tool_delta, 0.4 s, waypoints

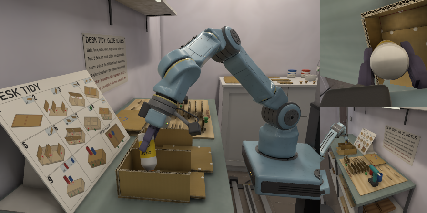R -42 226 483, -44 85 -28, 14 37 92, 37. Base. Camera 1205, -1 26 96, 100 3 0

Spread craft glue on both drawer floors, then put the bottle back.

R496500505500500500496 B500500500
